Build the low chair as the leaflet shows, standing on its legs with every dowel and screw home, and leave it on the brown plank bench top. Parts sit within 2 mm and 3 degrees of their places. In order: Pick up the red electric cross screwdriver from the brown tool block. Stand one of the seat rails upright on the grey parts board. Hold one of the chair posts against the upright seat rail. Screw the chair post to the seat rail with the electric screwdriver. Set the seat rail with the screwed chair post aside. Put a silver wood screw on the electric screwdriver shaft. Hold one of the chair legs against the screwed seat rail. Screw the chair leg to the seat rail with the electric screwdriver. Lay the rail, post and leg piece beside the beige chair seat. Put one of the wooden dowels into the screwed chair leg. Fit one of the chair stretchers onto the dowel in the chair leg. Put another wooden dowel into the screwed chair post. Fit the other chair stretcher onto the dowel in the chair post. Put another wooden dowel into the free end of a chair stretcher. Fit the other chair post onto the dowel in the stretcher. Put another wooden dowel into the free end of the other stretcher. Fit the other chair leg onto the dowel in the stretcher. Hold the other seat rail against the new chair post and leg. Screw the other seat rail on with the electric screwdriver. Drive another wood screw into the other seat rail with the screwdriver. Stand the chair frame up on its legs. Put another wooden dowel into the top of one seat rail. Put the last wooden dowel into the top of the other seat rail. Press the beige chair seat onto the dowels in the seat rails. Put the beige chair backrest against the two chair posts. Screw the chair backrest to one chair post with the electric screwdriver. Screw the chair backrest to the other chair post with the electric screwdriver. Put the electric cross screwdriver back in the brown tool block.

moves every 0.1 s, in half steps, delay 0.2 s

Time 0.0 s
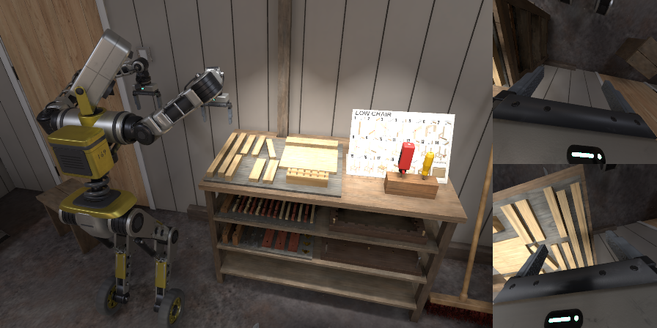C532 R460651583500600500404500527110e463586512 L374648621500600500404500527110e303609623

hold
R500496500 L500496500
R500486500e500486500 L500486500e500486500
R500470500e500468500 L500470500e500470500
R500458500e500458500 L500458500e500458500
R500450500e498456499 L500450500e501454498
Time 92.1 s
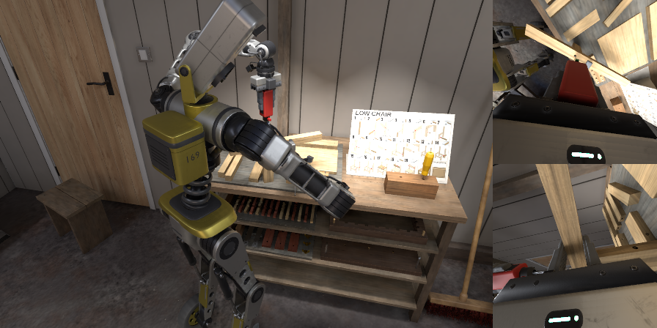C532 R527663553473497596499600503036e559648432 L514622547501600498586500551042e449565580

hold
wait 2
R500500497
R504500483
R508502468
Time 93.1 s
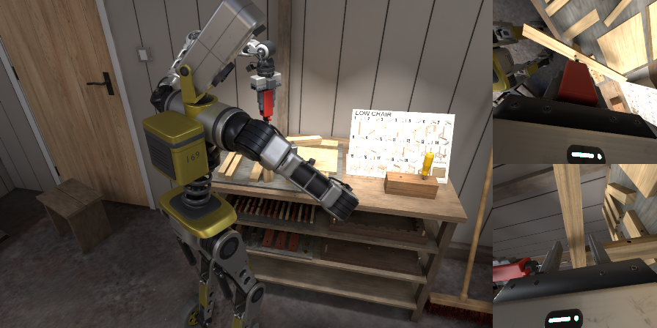C532 R529663543473497596499600503050e561643423 L514622547501600498586500551042e449565580

R497544456483498556500
R490554471480498569500e506494505
R485560483479498573500e503504518
R482562490479498573516e498514524
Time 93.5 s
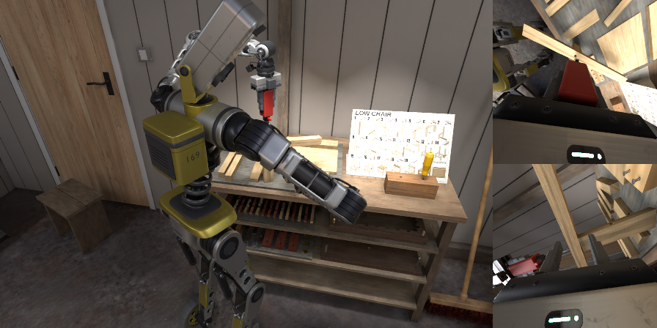C532 R530670533474497596467594494050e562640418 L514622547501600498586500551042e449565580

R482558493480498569500e495516525
R483556496481498562500e493518525
R479560501480498566500e489522532
R475564505479498570500e487526541
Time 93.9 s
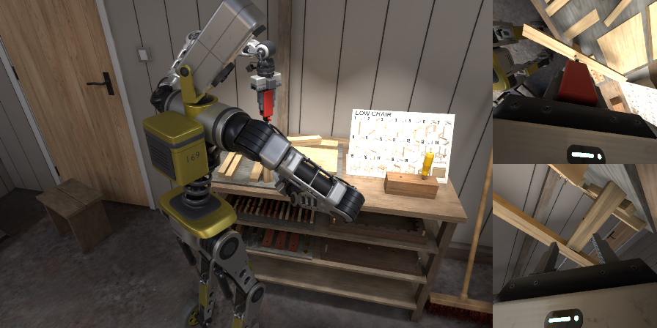C532 R526683531474498596424562481066e561643424 L514622547501600498586500551042e449565580

R474560520479498568500e484528549
R473552533480500559500e481530552
R476534545487500538500
R480516550493500515500
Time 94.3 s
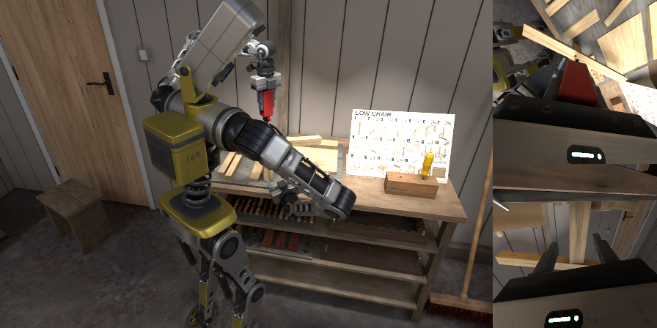C532 R521696534473499596404513474066e557649434 L514622547501600498586500551042e449565580

R483504553497500503500
R485502550499500502500
R490500541
R493498528
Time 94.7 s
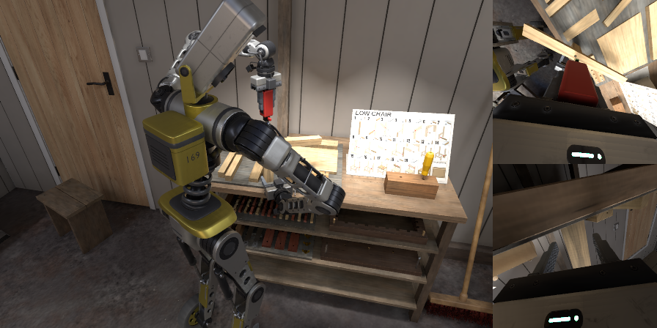C532 R516700545473500596404500473066e554653444 L514622547501600498586500551042e449565580

R496500515
hold
hold
hold
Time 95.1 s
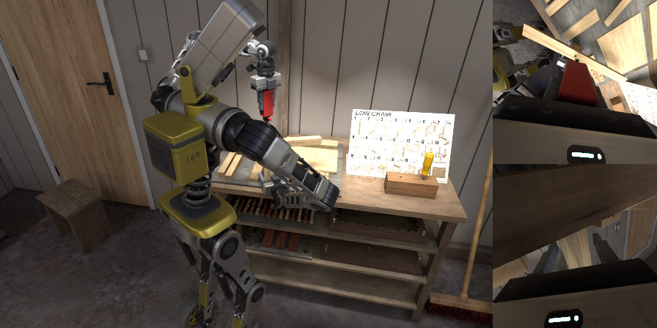C532 R515700551473500596404500473066e552654447 L514622547501600498586500551042e449565580

hold
R500500500500500500460
R500500500500500500460
R500500500500500500460
R498498499500500500490
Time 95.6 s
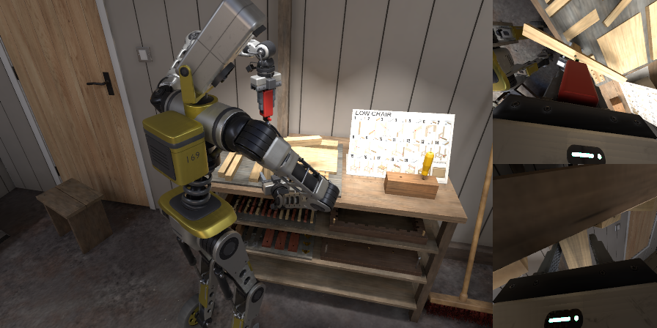C532 R515700551473500596404500473045e552654446 L514622547501600498586500551042e449565580

R498500499500500500490
R500500500500500500490
hold
hold
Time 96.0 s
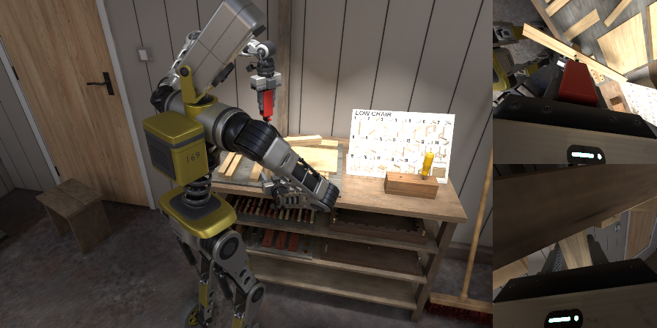C532 R515700550473500596404500473045e552654446 L514622547501600498586500551042e449565580

hold
hold
L500500500
L500504500
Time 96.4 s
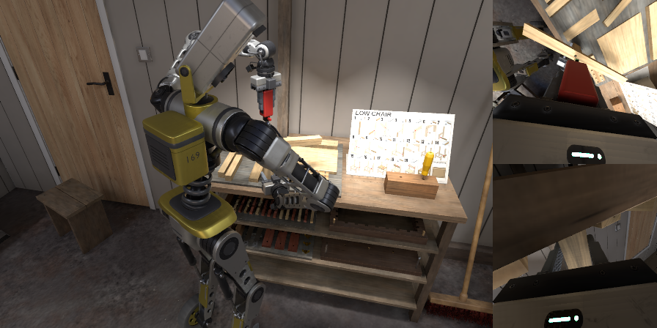C532 R515700550473500596404500473045e552654446 L514622547501600498586500551042e449565580

L500506500
L500508500
L500512500
L500514500
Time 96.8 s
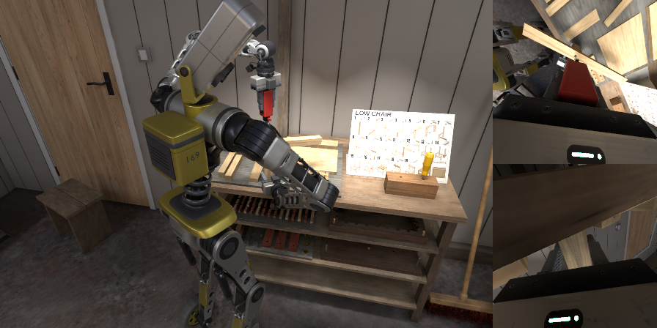C532 R515700550474500596404500474045e552654446 L514622547501600498586500551042e449565580

L500516500
L502520501
hold
hold
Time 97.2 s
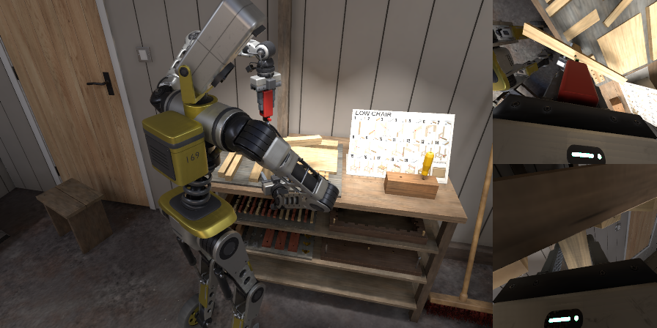C532 R515700550474500596404500474045e552654446 L514622547501600499586500551042e449565580

L500520500
L500520500
hold
L502522501
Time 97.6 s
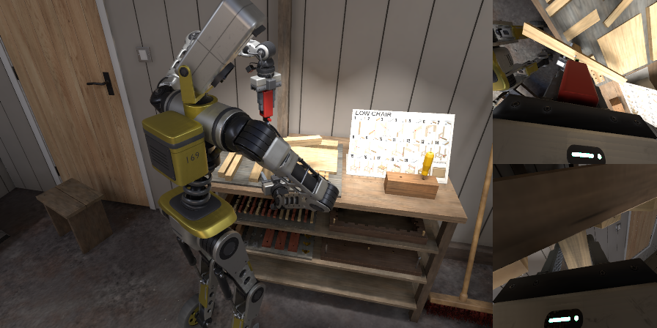C532 R515700550474500597403500474045e552654446 L514622547501600499586500552042e449565580

hold
hold
L502522501500502500500
hold
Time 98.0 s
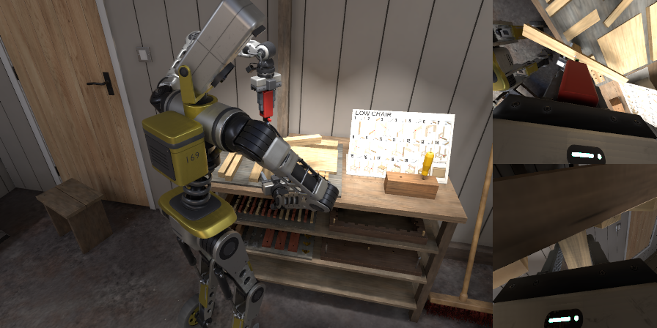C532 R515700550474500597403500474045e552654446 L514622547501600499586500551042e450566580

L499522502
L499522502
hold
L502522501
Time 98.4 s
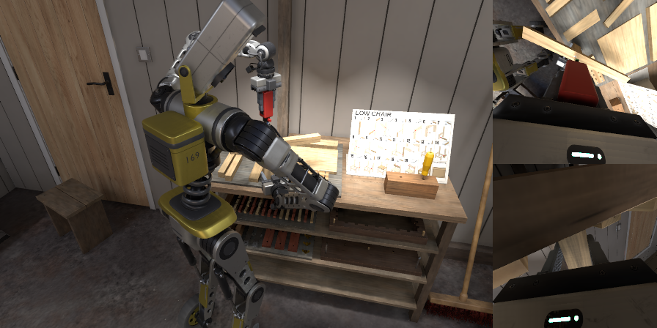C532 R515700550474500597403500474045e552654446 L514623547501600499586500552042e449566580

L502524501
hold
hold
L500524500
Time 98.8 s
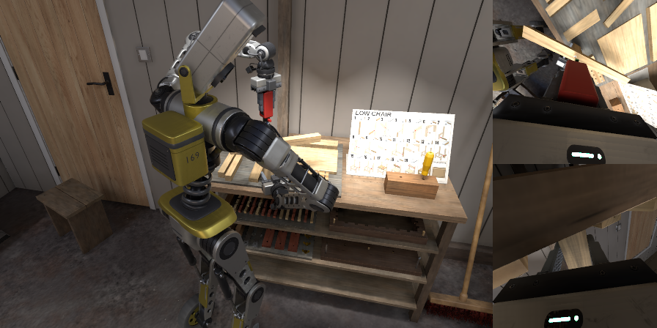C532 R515700550474500597403500474045e552654446 L514623547501600499586500552042e450566580

hold
hold
L500524503
hold
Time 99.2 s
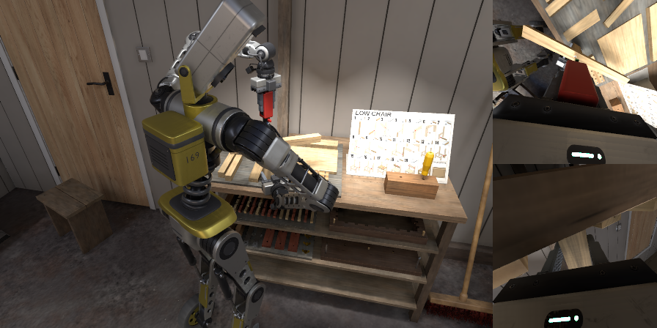C532 R515700550474500597403500474045e552655446 L514623547501600499586500552042e450566580

hold
hold
L502524501
L500526500
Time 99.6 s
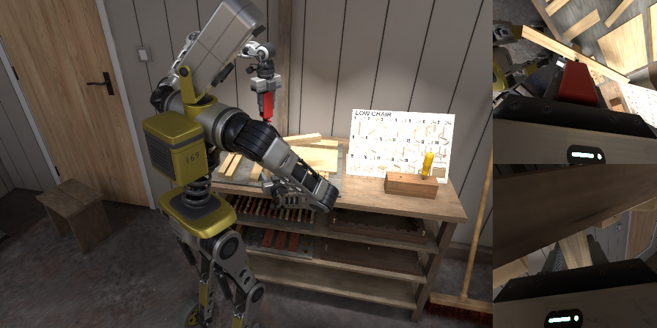C532 R515700550474500597403500474045e552655446 L514623547501600499585500552042e449566580

hold
hold
L500528503
hold
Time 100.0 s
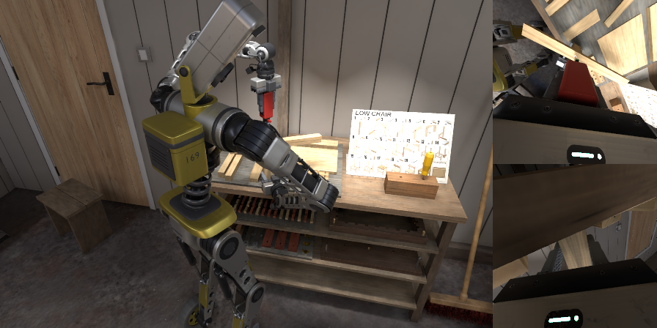C532 R515700550474500597403500474045e552655446 L514624547501600499586500552042e450566580

hold
L502528501
L502532501
L500534500
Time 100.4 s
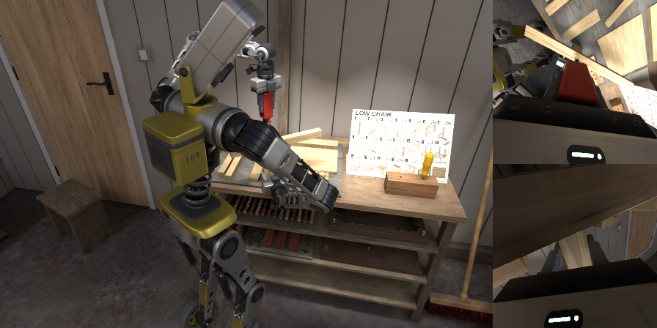C532 R515700550475500597403500475045e552655446 L514624547501600499585500552042e450566580

L500534503
L500534503
hold
hold
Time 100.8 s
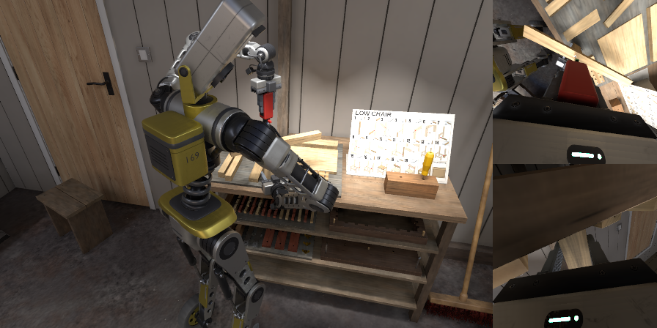C532 R515700550475500597403500475045e552655446 L514624547501600499585500552042e450566580

R498500499
hold
hold
L500520500
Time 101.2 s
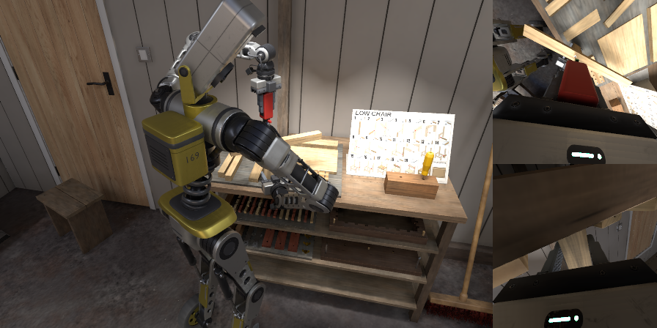C532 R515700550475500597403500475045e552655446 L514624547501600499585500552042e450566580

L500510500
L500504500
L500498500
L502490501
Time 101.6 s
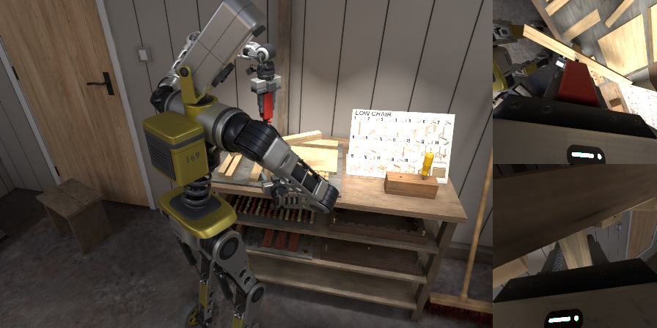C532 R515700550475500597403500475045e552655446 L514624547501600499586500552042e450566580

L502480501
L500464500
L498452499
L500444500
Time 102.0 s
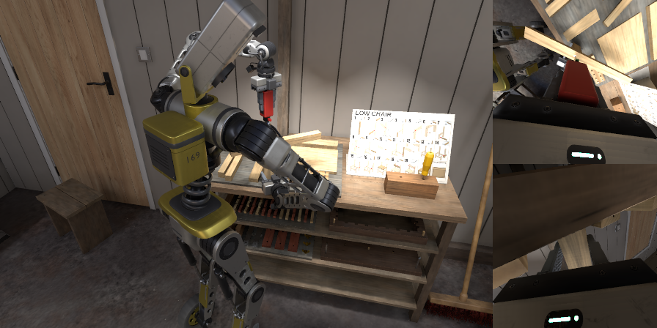C532 R515700550473500596404500473045e552654446 L514620547501600498586500551042e449565580

L500442500
L500454500
L501468498
L500484500
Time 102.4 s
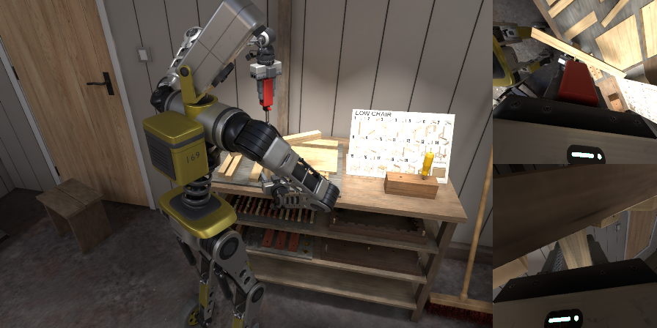C532 R515700550473500596404500473045e552654446 L514609547501600499586500551042e448561577

hold
hold
hold
hold
hold
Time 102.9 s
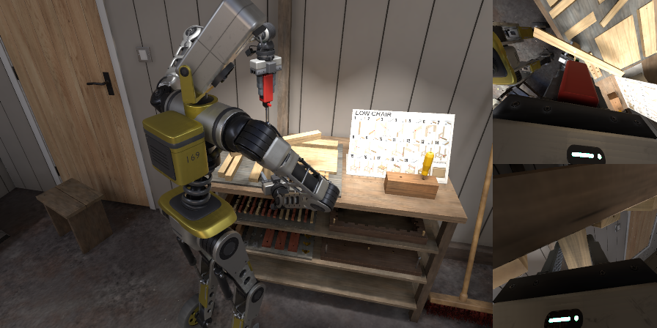C532 R515700550473500596404500473045e552654446 L514607547501600499586500551042e448560577

hold
L500500497
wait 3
R500490500e499488502 Le500492503
R500480500
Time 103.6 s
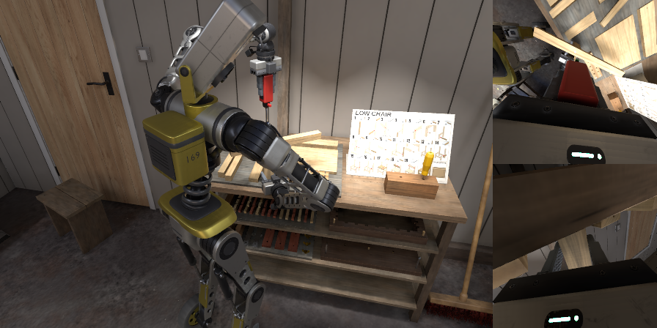C532 R515700550473500596404500473045e552654446 L514607547501600499586500551042e448560577

R500472500
R498466499
R492456491503500500500
R482456478
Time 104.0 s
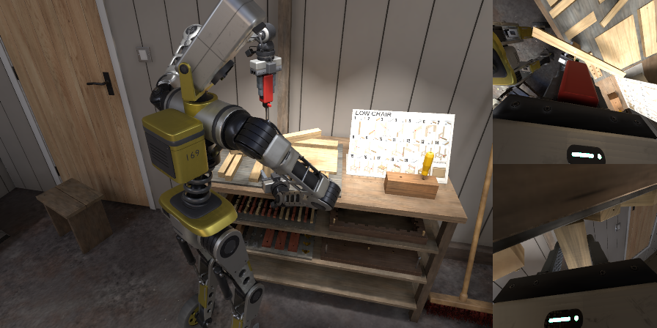C532 R515696550473501596404500473045e554652444 L514607547501600499586500551042e449559577

R468464461
R456472449
R463480457e495502462
R477486474
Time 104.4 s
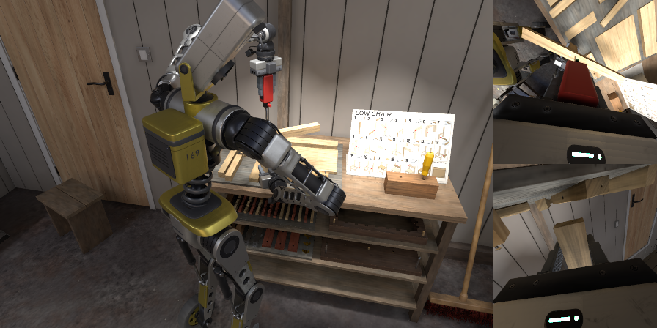C532 R509687544473500596404500473045e553652434 L514607547501600499586500551042e449559577

R490492490
hold
hold
hold
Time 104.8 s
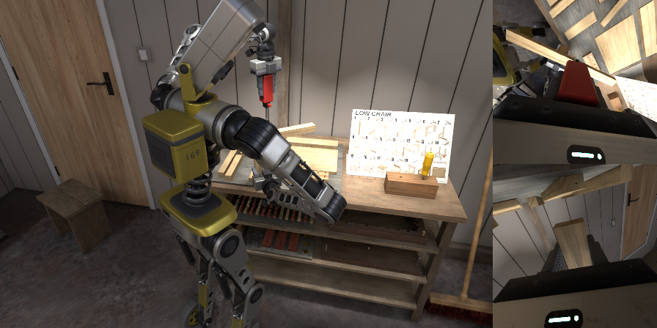C532 R505685539474500596404500474045e553652431 L514607547501600499586500551042e449559577

B500500504
B500500513
B500500527
L499498502 B500500541
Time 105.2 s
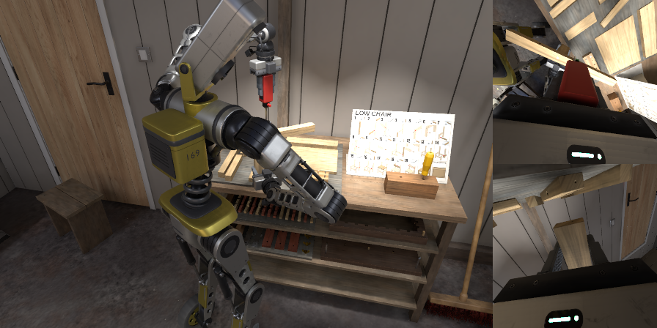C532 R504685540472500596404500472045e554652433 L513607548501600499585500552042e447559577

R497500500 B500500552
L497498500 B500500561
L497498500 B500500568
B500500571
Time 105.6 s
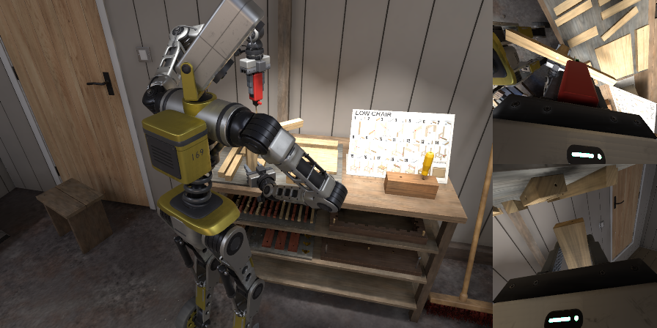C532 R492685546458500591409500458045e558652448 L500607556501600499576500565042e430559575

B500500571
B500500569
B500500564
B500500555
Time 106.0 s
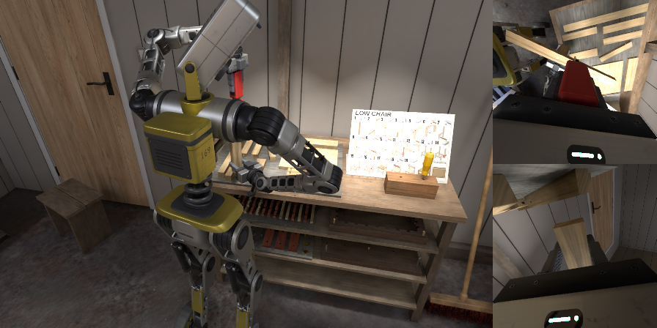C532 R475685553439500579421500439045e560652471 L480607564501600499561500580042e408559567

B500500545
B500500532
B500500519
L503498500
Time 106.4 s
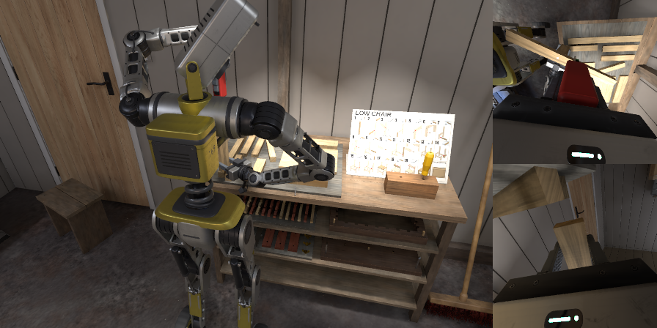C532 R462685555428500569431500428045e559652486 L466607567502600499548500588042e394559559

R503498500
hold
hold
hold
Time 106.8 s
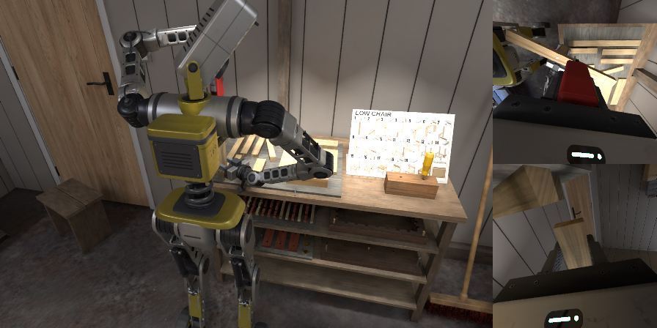C532 R462685555427500569431500427045e559652487 L466607567501600499548500588042e393559559

R513498487
R529496474503500500500
R552492455507500501500
R571488442510502500500
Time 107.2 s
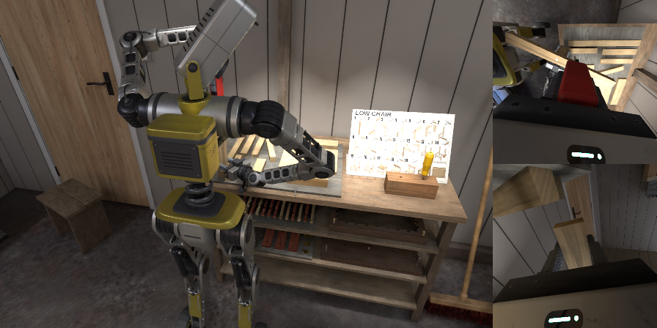C532 R465684552427499569431500427045e561650485 L465607567501600499548500588042e393559559

R581480435514502501500
R585468437524504502500e548450457
R583454449538506500500e537454463
R577442465548506498500e527464470
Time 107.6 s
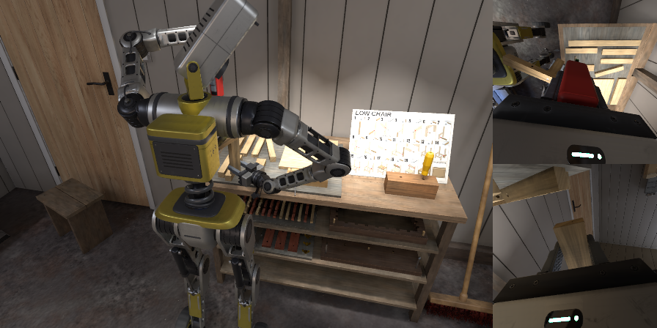C532 R482680538429490570430509430045e572641475 L466607567501600499548500588042e393559559

R565436481558508495500e516476480
R549428491569508494500e507490495
R532428502577510488500e498502512
R519432515582512482500
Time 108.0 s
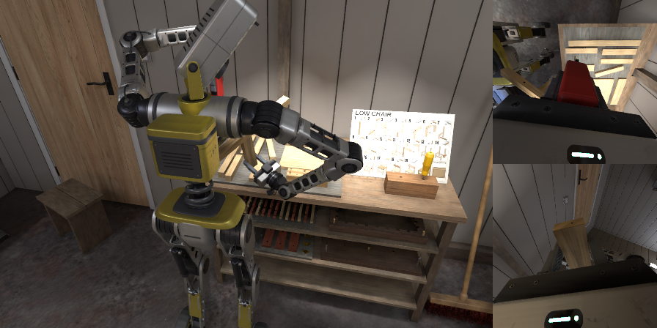C532 R497666534435464567424536445045e576635470 L466607567501600499548500588042e393559559

R505440525584516476500
R498446534582520479500
R489452542575522481500
R479460548568524480500e474518554
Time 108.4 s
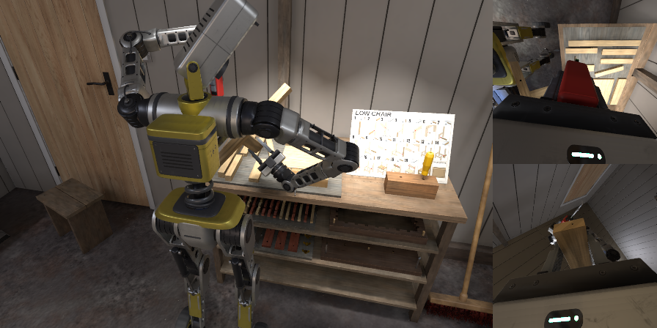C532 R500653539434439543428569488045e573639476 L466607567501600499548500588042e393559559

R473468553566524479500
R466474555565526478500
R458484558563528474500
R451492560562528471500
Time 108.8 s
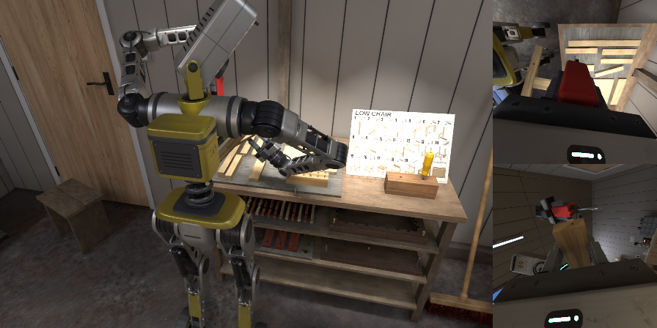C532 R494646551428433521444572541045e567643489 L466607567501600499548500588042e393559559

R444502563561528467500e464500563
R438510563557530464500e466494560
R433520567554530459500
R429528568551530456500
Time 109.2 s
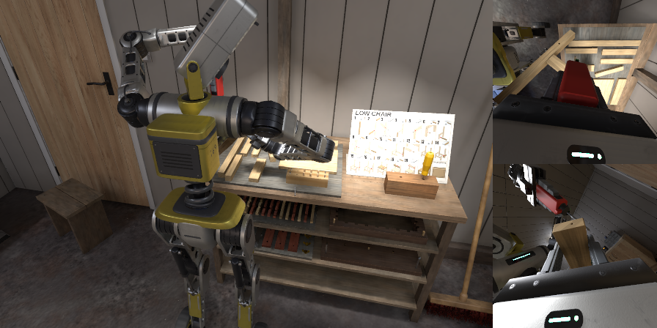C532 R480647566413451508481548585045e559643503 L465607567501600499548500588042e393559559

R423538569546528453500
R420546569542528449500
R426548566535524451500
R435542561526518459500
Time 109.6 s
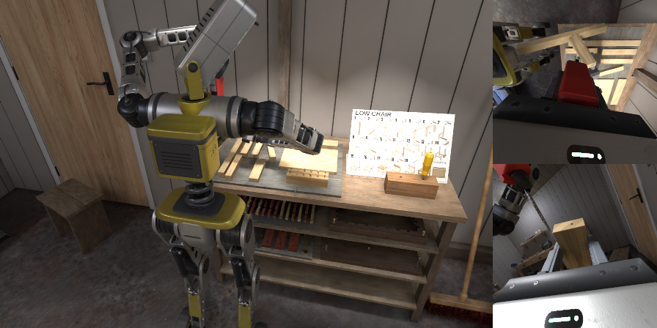C532 R465655580403479514510518598045e551641513 L466607567501600499548500588042e393559559

R455524546513510472500
R475508531504506485500
R490500518499502494500
hold
